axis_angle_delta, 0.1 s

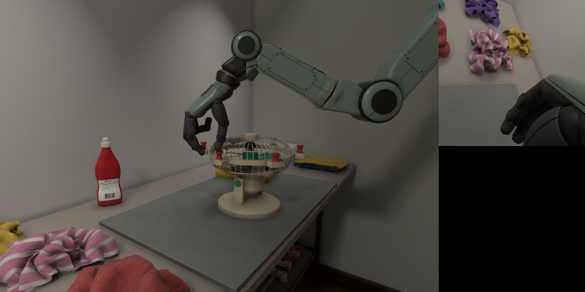R 706 169 226, -8 -18 -98, 91 38 -15, 23, tips 20 36 147, 31 79 150, 8 79 150, -13 48 80. Base. Camera 483 812 347, 29 -94 -17, -96 -29 0

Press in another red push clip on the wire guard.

position: 0.2 -0.1 -1.0; rotation: -0.04 -0.68 0.73 0.4; gripper: 2.9; thumb: -0.1 -0.5 0.2; index: 0.0 -0.1 0.0; middle: 0.0 0.0 0.0; ring: 0.0 0.0 -0.1
base: 0.0 0.0 0.0
